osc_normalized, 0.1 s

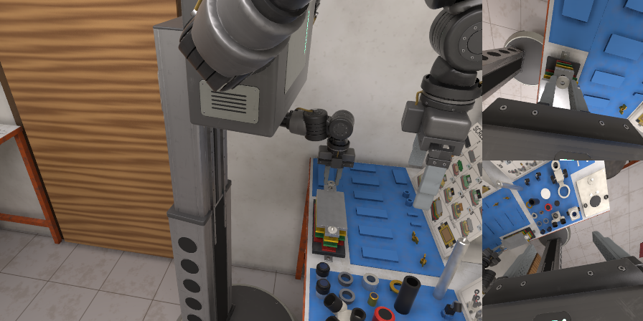R 380 -240 480, 0 0 -100, 0 -100 0, 110. L 240 256 113, 0 0 -100, 99 16 0, 25. Base. Camera 267 -738 775, -28 80 -53, 94 34 1

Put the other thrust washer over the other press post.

[0.000, 0.000, 0.000, 0.000, 0.000, 0.000, -1.00, 0.001, -0.001, -0.013, 0.000, 0.000, 0.000, 0.71, 0.000, 0.000, 0.000]
